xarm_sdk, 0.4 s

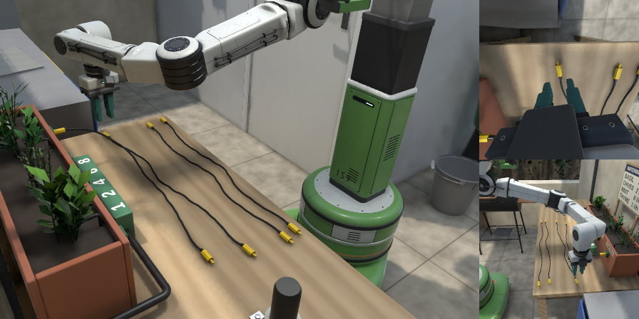R 773 -318 80, 0 0 -100, -99 -17 0, 27. Base. Camera 1110 761 613, -52 -67 -53, -80 59 5
arm.set_servo_cartesian([772.6, -317.6, 79.7, -179.9, 0.0, -80.5])
arm.set_gripper_position(244)
base.move(0.0, 0.0, 0.0)

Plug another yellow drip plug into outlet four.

arm.set_servo_cartesian([771.7, -317.4, 70.0, -179.9, -0.1, -80.4])
